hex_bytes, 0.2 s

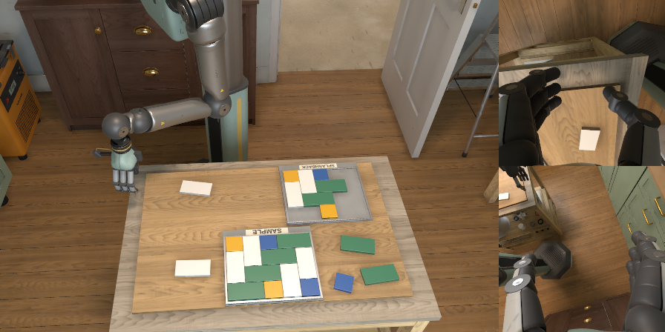R -671 731 1577, -9 80 -60, -99 1 16, 126, tips 0 -75 145, 23 74 147, 0 74 147, -23 74 147. L -379 1152 965, 1 100 -2, 14 1 99, 59, tips 0 39 145, 23 -37 147, 0 -37 146, -23 -37 147. Base. Camera 2063, 0 75 66, 100 0 0

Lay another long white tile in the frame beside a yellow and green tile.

80082180E8067FF80500080080080080080080080080080080080080081180080A7FF7F980087F800800800800800800800800800800800800756863800
